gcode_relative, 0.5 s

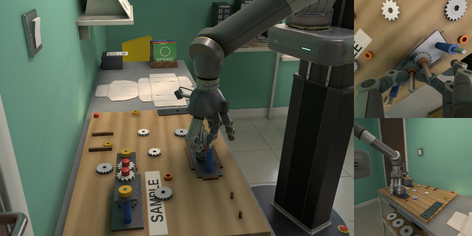R 522 84 72, 0 0 -100, -93 -37 0, 13, tips 0 -21 158, 30 100 175, 0 15 161, -30 100 175. Base. Camera 1016 761 555, -46 -78 -43, -86 51 0

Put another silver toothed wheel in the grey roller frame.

G91 G1 X5.8 Y2.3 Z56.7 A0.0 B0.0 C1.5 S49.5
M100 (thumb) 0.0 -14.7 0.8
M100 (index) 0.0 16.6 -10.9
M100 (middle) 0.0 18.8 0.1
M100 (ring) 0.0 20.8 -14.0
